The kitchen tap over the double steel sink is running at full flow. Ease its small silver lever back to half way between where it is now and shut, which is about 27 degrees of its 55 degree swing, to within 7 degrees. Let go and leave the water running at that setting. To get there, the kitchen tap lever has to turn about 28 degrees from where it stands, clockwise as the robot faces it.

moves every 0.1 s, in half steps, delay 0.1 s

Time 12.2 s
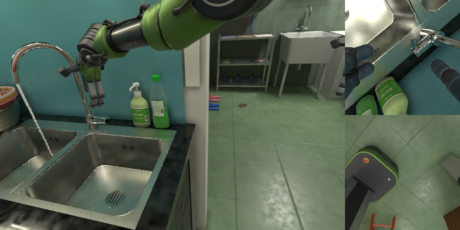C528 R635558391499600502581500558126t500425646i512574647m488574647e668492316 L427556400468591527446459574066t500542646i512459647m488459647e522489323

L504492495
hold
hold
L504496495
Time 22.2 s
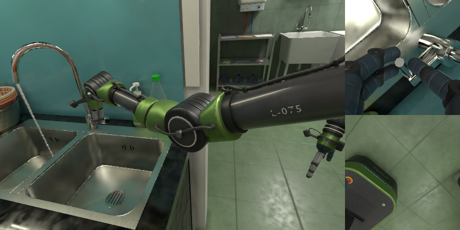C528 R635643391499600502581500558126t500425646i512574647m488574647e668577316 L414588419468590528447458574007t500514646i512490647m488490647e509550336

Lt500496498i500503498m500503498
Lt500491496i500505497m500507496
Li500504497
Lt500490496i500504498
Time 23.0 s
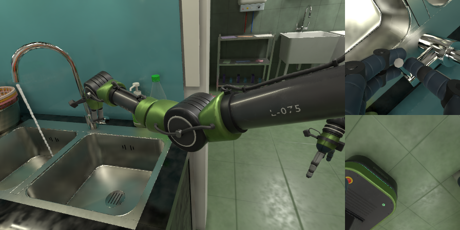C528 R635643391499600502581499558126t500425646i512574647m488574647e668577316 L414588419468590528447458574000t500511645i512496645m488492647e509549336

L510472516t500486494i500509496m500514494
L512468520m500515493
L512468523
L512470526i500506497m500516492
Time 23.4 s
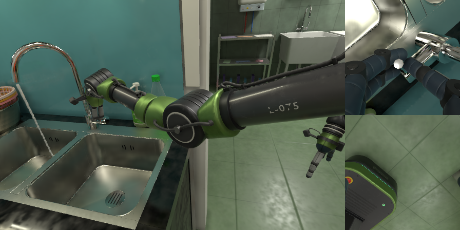C528 R635642391499600502581499558126t500425646i512574647m488574647e668577316 L414586421468591527447459574000t500510644i512497645m488491647e509548338

L510472525
L512476523i500504498m500518492
L510480519
L510484513
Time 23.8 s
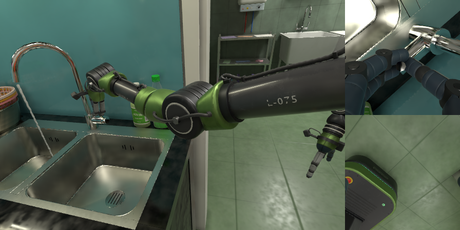C528 R635643391499600502581499558126t500425646i512574647m488574647e668577316 L415582425468591527447459574000t500509644i512498644m488490647e509543341

L508488509
hold
Li500504499m500519491
hold
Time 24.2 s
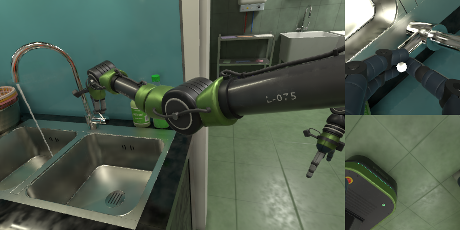C528 R635642391499600502581499558126t500425646i512574647m488574647e668577316 L416582427468591527447459574000t500509644i512498644m488490647e509542341

hold
hold
L506492502502500501500
hold
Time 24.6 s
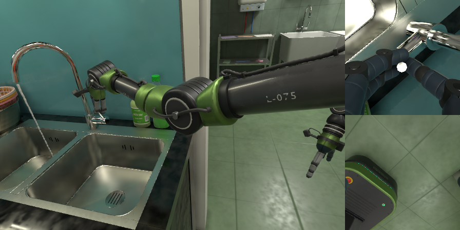C528 R635642391499600502581499558126t500425646i512574647m488574647e668577316 L416582427468591527447459574000t500509644i512498645m488490647e509542341

hold
hold
hold
Li500503498m500520490
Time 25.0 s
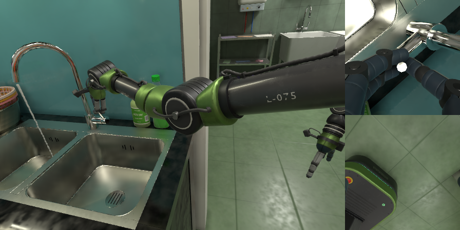C528 R635642391499600502581499558126t500425646i512574647m488574647e668577316 L416582427468591527447459574000t500509644i512498645m488490647e509542341

hold
hold
hold
Lt500491496i500502500m500516493
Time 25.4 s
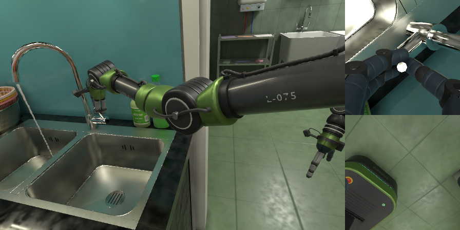C528 R635642391499600502581499558126t500425646i512574647m488574647e668577316 L416582427468591527447459574000t500509644i512498644m488490647e509542341

Lt500497499i500501500m500505498
Lt500501500i500499500m500499500
L506492502t500502500i500498500m500498500
Lt500504500i500497500m500497500
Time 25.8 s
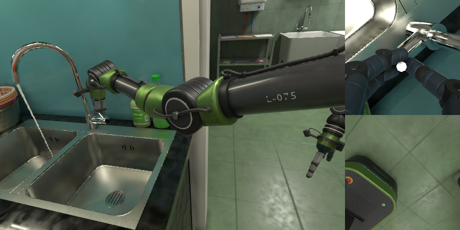C528 R635643391499600502581499558126t500425646i512574647m488574647e668577316 L416581427468591527447459574000t500510644i512497645m488488648e509542341

Lt500505500i500496500m500496500
Lt500513501i500482500m500488499
Lt500520501i500475500m500479498
Lt500524501i500465499m500477499
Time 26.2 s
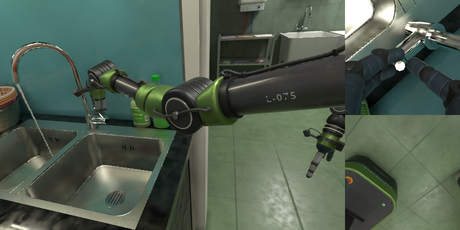C528 R635643391499600502581499558126t500425646i512574647m488574647e668577316 L416581427467590528447458574011t500516645i512491646m488484647e509542342

Lt500517500i500474500m500484500
L503496497i500488501
R500498497 Li500499501
L503494497
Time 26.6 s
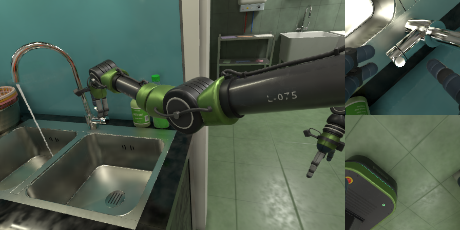C528 R635643391499600502581500558126t500425646i512574647m488574647e668577316 L416581427467590528447458574061t500539645i512460646m488462647e509543342

L507486495
L509474492
L516458485
L522448477
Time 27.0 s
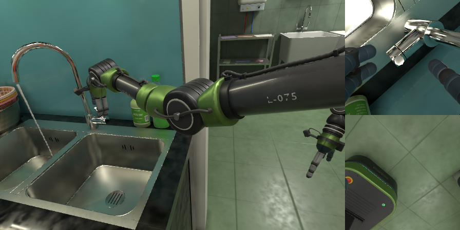C528 R635643391499600502581500558126t500425646i512574647m488574647e668577316 L417578427467590528447458574060t500539645i512462646m488462647e510544341

L534446460
L545452444
L553468429
L555480423
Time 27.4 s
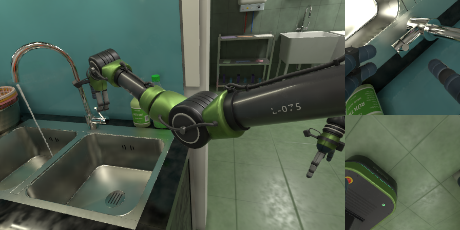C528 R635643391499600502581500558126t500425646i512574647m488574647e668577316 L423570420467590528447458574060t500539645i512462646m488462647e514555337

L555488420
L553492422
L546494431
L535496446
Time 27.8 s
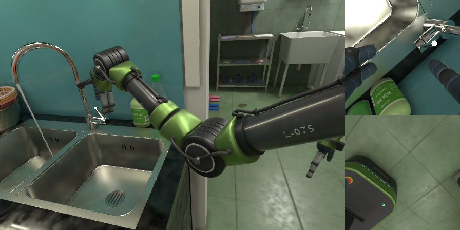C528 R635643391499600502581500558126t500425646i512574647m488574647e668577316 L432568407467590528447458574060t500539645i512462646m488462647e519567329

L522496468
L510498485
hold
hold
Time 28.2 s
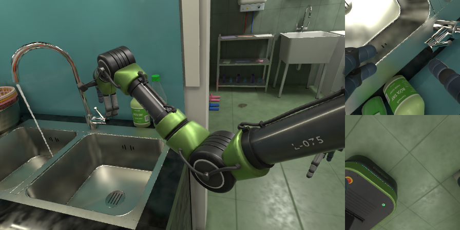C528 R635643391499600502581500558126t500425646i512574647m488574647e668577316 L436568402467590528447458574060t500539645i512462646m488462647e521570327

hold
hold
hold
hold
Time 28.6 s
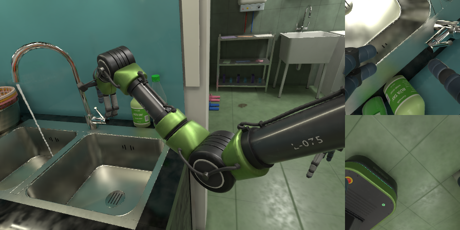C528 R635643391499600502581499558126t500425646i512574647m488574647e668577316 L435568402467590528447458574060t500539645i512462646m488462647e521570327

hold
hold
hold
hold
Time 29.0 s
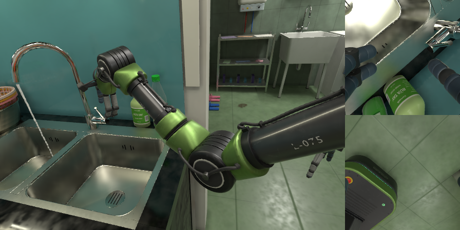C528 R635643391499600502581500558126t500425646i512574647m488574647e668577316 L435568402467590528447458574060t500539645i512462646m488462647e521569327

hold
hold
hold
hold
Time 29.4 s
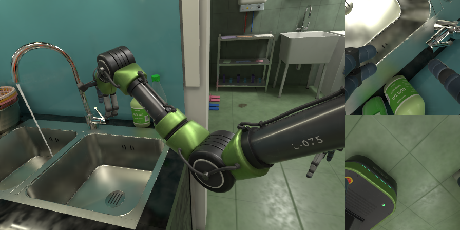C528 R635643391499600502581500558126t500425646i512574647m488574647e668577316 L435568402467590528447458574060t500539645i512462646m488462647e521569327

hold
hold
hold
hold
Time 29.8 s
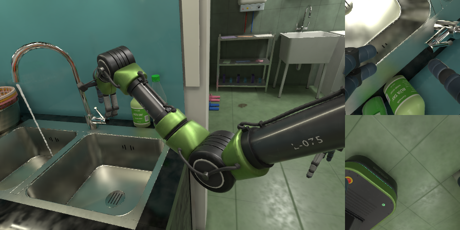C528 R635643391499600502581500558126t500425646i512574647m488574647e668577316 L435568402467590528447458574060t500539645i512462646m488462647e521569327

hold
hold
hold
hold
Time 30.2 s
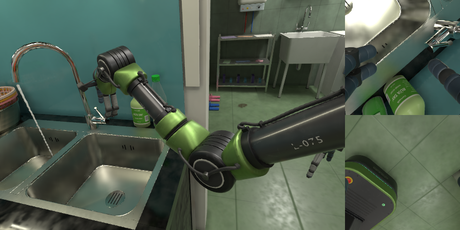C528 R635643391499600502581500558126t500425646i512574647m488574647e668577316 L435568402467590528447458574060t500539645i512462646m488462647e521569327

hold
hold
hold
hold
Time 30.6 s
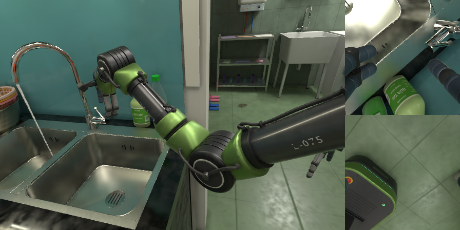C528 R635643391499600502581500558126t500425646i512574647m488574647e668577316 L435568402467590528447458574060t500539645i512462646m488462647e521569327

hold
hold
hold
hold
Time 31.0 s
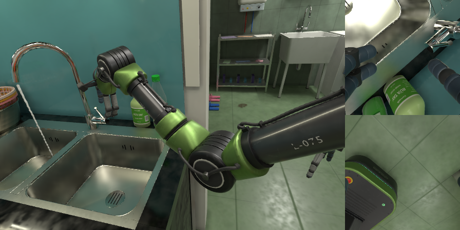C528 R635643391499600502581500558126t500425646i512574647m488574647e668577316 L435568402467590528447458574060t500539645i512462646m488462647e521569327

done
